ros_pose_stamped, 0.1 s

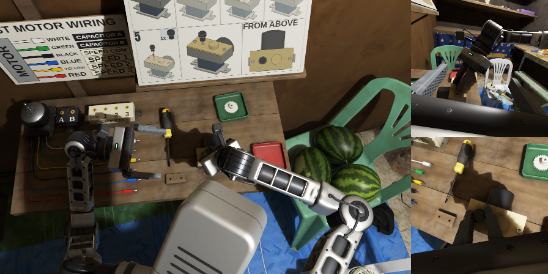R 462 26 886, 38 43 -82, 75 -67 0, 21. L 388 144 1001, 13 -99 -7, -99 -12 -9, 110. Base. Camera 77 -43 1860, 40 8 -91, 20 -98 0
right_pose: {position: {x: 0.4615, y: 0.0260, z: 0.8858}, orientation: {x: -0.870, y: -0.390, z: -0.275, w: 0.124}}
right_gripper: {position: 0.0205}
left_pose: {position: {x: 0.3878, y: 0.1437, z: 1.0006}, orientation: {x: 0.527, y: -0.507, z: 0.531, w: 0.427}}
left_gripper: {position: 0.1100}
base: {forward: 0.0000, left: 0.0000, turn_left: 0.000}

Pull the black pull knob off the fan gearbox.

right_pose: {position: {x: 0.4613, y: 0.0269, z: 0.8898}, orientation: {x: -0.870, y: -0.390, z: -0.275, w: 0.125}}
right_gripper: {position: 0.0000}
left_pose: {position: {x: 0.3877, y: 0.1438, z: 1.0003}, orientation: {x: 0.527, y: -0.507, z: 0.531, w: 0.428}}
base: {forward: -0.0001, left: 0.0000, turn_left: 0.000}
